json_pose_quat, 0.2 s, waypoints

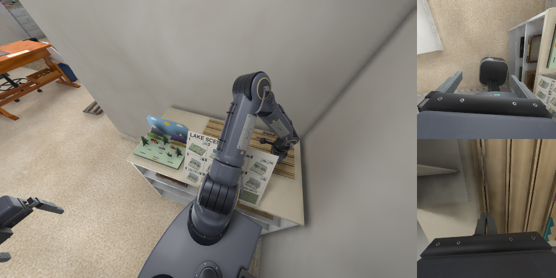R -78 -577 897, 0 0 -100, 22 -98 0, 2. L 420 149 1153, 0 0 -100, 0 -100 0, 110. Base. Head -58 52. Camera 11 -66 1589, 33 -52 -79, -85 -53 0
{"right": {"position": [-0.078, -0.577, 0.897], "rotation": [0.001, 0.994, 0.109, 0.001], "gripper": 0.002}, "left": {"position": [0.420, 0.149, 1.153], "rotation": [0.001, -1.000, 0.000, 0.001], "gripper": 0.110}, "base": [0.000, 0.000, 0.000], "head": [-1.010, 0.901]}

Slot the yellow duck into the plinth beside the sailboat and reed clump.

{"right": {"position": [0.005, -0.559, 0.947], "rotation": [-0.003, 0.994, 0.109, 0.001], "gripper": 0.000}, "left": {"position": [0.420, 0.150, 1.153]}, "base": [0.000, 0.000, 0.001], "head": [-1.005, 0.901]}
